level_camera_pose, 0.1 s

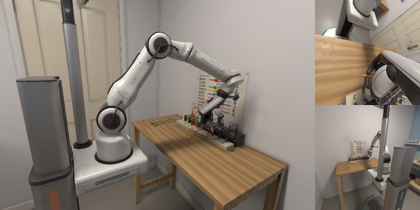R 315 333 810, 26 96 12, -94 23 23, 0, tips 24 53 154, 26 79 156, 9 64 89, -14 61 79, -31 59 72. Base. Camera 472, 0 24 97, 100 -1 0
R579583453526596512406523523000t500500500i500500500m500500500r500500500l500500500 B500500500

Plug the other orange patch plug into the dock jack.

R580578462534589529411522539000t500509496i501493496m500499501l501500501
